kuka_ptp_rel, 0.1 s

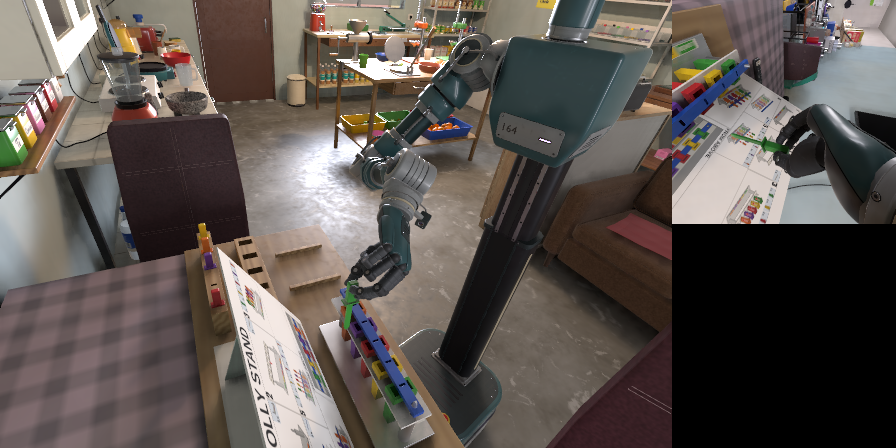R joints 30 23 -47 117 11 -63 -35, 559 27 263, 78 -20 -60, 24 97 0, 8, tips 15 36 124, 21 60 123, 4 59 122, -10 40 66, -21 39 59. Torso joints 847. Camera 851 315 673, -52 -62 -58, -79 61 6

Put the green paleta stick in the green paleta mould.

PTP_REL {A1 0.45, A2 -3.69, A3 -1.79, A4 -1.53, A5 -2.90, A6 -1.49, A7 0.87}
GRIP(0.0)
